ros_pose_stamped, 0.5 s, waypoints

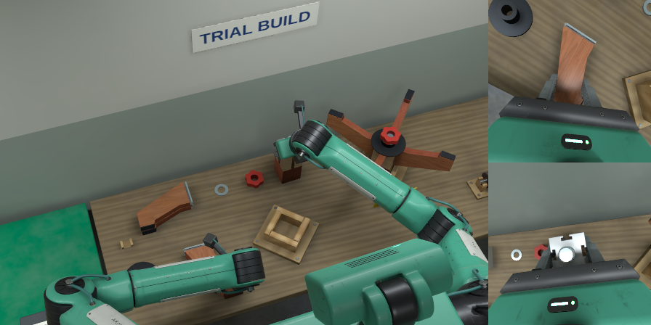R 756 -160 899, 53 3 -84, 4 -100 0, 56. L 492 113 838, 44 17 -88, 34 -94 -1, 49. Base. Camera -244 327 2368, 55 -20 -81, -32 -95 2
right_pose: {position: {x: 0.7557, y: -0.1596, z: 0.8993}, orientation: {x: -0.960, y: -0.020, z: -0.279, w: 0.008}}
right_gripper: {position: 0.0560}
left_pose: {position: {x: 0.4922, y: 0.1129, z: 0.8385}, orientation: {x: -0.956, y: -0.167, z: -0.236, w: 0.046}}
left_gripper: {position: 0.0492}
base: {forward: 0.0000, left: 0.0000, turn_left: 0.000}

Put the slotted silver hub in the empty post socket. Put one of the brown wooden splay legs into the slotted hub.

right_pose: {position: {x: 0.7436, y: -0.1572, z: 0.9350}, orientation: {x: -0.961, y: -0.020, z: -0.277, w: 0.011}}
right_gripper: {position: 0.0459}
left_pose: {position: {x: 0.4925, y: 0.1129, z: 0.8384}, orientation: {x: -0.957, y: -0.167, z: -0.232, w: 0.048}}
left_gripper: {position: 0.0395}
base: {forward: 0.0001, left: 0.0001, turn_left: 0.001}
